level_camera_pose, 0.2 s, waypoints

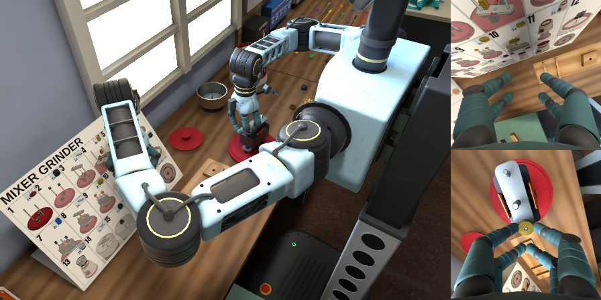R 53 680 782, 0 100 0, 55 0 -84, 20, tips 18 -18 131, 19 18 131, -19 7 127, -19 -7 127. L -217 614 545, 1 100 0, 76 0 65, 43, tips 19 30 131, 19 -30 131, -19 -29 131, -19 30 131. Base. Camera 815, 0 70 71, 100 0 0
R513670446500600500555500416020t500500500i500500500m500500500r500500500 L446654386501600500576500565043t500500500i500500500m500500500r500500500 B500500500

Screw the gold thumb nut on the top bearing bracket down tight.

R512670449500600500490500401005t500508497i500487495m500498500r500502500 Lm500501500
